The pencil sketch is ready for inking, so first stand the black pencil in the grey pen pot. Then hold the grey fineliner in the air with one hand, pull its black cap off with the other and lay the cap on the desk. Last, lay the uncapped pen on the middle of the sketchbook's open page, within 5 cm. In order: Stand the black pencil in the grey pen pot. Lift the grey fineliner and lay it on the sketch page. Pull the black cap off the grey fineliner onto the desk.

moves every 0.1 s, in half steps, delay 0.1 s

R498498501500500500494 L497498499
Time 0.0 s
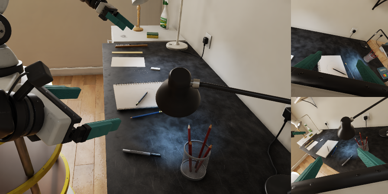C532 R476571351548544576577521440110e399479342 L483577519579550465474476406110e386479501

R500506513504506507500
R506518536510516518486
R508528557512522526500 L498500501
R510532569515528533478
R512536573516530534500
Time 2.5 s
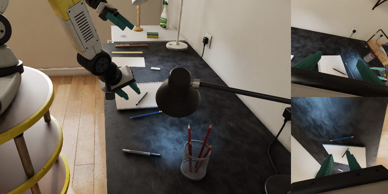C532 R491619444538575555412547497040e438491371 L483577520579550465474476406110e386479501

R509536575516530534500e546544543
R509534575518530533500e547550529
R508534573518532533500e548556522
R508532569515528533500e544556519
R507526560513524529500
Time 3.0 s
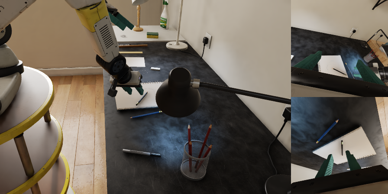C532 R494630466529577557405513530040e450503383 L483577520579550465474476406110e386479501

R503516539510516518500
R500506513506506506500
R498498501
hold
R499498498
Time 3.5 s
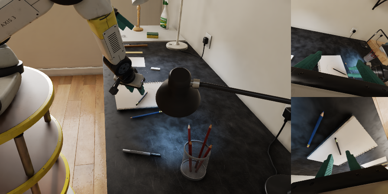C532 R495633473525577559408500539040e456510385 L483577520579550465474476406110e386479501

R499498498500500500500
R499502498500500500493
R501518502
R503536505500500500488
R503542505
R502542504
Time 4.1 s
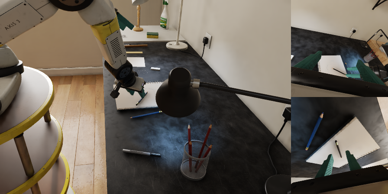C532 R496639474525577559408500539038e458514387 L483577520579550465474476406110e386479501

R501534502
R498526501
R497520499
R499514498
R499508498
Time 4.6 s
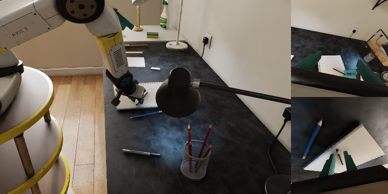C532 R496647475525577559408500539028e461521389 L483577520579550465474476406110e386479501

hold
hold
hold
R498500496
R499498498500500500490
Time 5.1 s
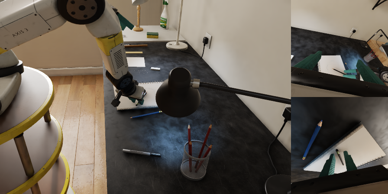C532 R496648475525577559408500539028e462522390 L483577520579550465474476406110e386479501

R499498498500500500490
R499498498500500500490
hold
R497498499500500500491
R497498499500500500491
R499498498500500500491
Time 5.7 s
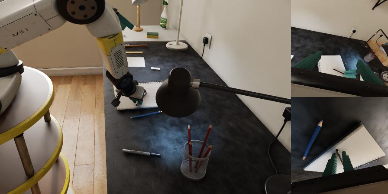C532 R496648475525577559408500539018e462521390 L483577520579550465474476406110e386479501

R499498498500500500495
hold
hold
hold
hold
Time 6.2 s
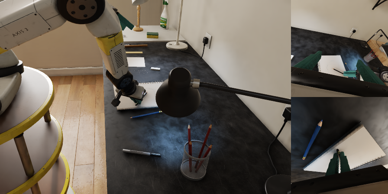C532 R496648475525577559408500539007e462521390 L483577520579550465474476406110e386479501

R499494494499498498500
R498476479496490488500
R498456458491480480500
R497444436485472472500
R496444418482468467500
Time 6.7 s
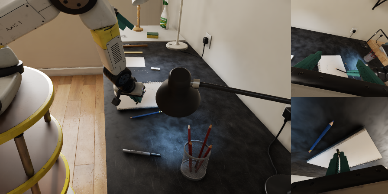C532 R496641468527577558405512529007e459516387 L483577520579550465474476407110e386479501

R498448408484466466500
R500452404484464466500
R500454404481464465500
R500454404481466465500
R502456403483466464500
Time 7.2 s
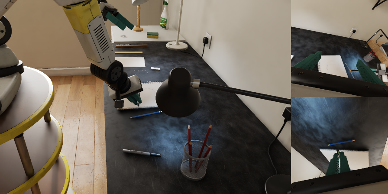C532 R496627443535576554412546492007e446499375 L483577520579550465474476407110e386479501

R504458402484464466500
R504458402482464467500
R507458403481466465500
R507460403483466464500
R509460404484464466500
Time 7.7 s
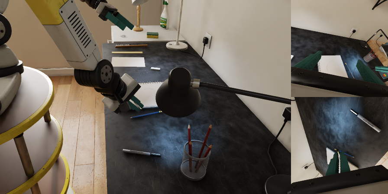C532 R498615415542573554441568456007e432489358 L483577520579550465474476407110e386479501

R512460405484464466500
R514460404483466464500
R516460403483466464500
R519460405483464464500
R522462406481464465500
